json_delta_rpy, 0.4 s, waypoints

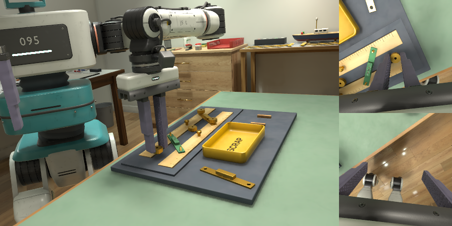R 484 -67 170, 0 0 -100, 0 -100 0, 128. L 435 253 53, 0 0 -100, 38 -93 0, 23. Base. Camera 1011 135 307, -92 25 -30, 29 95 -10

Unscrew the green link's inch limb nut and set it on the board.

{"right": {"position": {"x": 0.0, "y": 0.1, "z": -0.1}}, "left": {"position": {"x": -0.1, "y": -0.1, "z": -12.7}, "rotation": {"roll": 0.0, "pitch": 0.0, "yaw": -12.8}, "grip": 0.30}, "base": {"forward": -0.1, "left": 0.0, "turn_left": 0.0}}
